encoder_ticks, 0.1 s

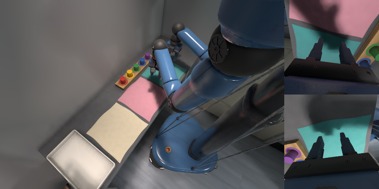R joints 11 -6 114 0 -108 -99, 387 -274 73, 0 0 -100, -100 3 0, 46. L joints -42 10 96 0 -105 -45, 390 -61 74, 2 0 -100, 100 6 2, 46. Torso joints 713. Base. Camera 107 490 748, 33 -46 -83, -82 -58 -1
2170,1978,3349,2047,820,922,46,1571,2156,3145,2043,853,1540,46,713,0,0,2048

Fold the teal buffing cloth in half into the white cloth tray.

2175,1963,3324,2047,860,914,46,1550,2176,3090,2048,880,1508,46,713,0,0,2048
